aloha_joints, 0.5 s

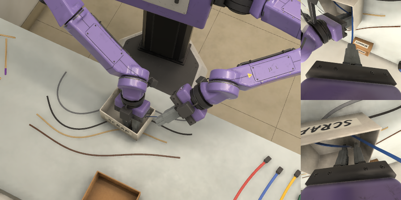R joints 122 3 55 94 -61 -59 110, 510 59 831, 32 10 -94, 15 98 15, 20. L joints 127 71 60 126 -67 -45 46, 502 145 962, 48 -59 -65, 43 80 -41, 0. Torso joints 627. Camera 846 187 1979, -36 -8 -93, -34 94 5
[2.222, 1.242, 1.053, 2.203, -1.167, -0.788, 0.806, 0.00, 2.121, 0.053, 0.967, 1.643, -1.059, -1.030, 1.917, 0.21, 0.627]

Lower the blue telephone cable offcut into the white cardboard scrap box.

[2.223, 1.243, 1.053, 2.205, -1.168, -0.789, 0.807, 0.00, 2.169, 0.072, 0.990, 1.667, -1.009, -1.063, 1.912, 0.21, 0.627]
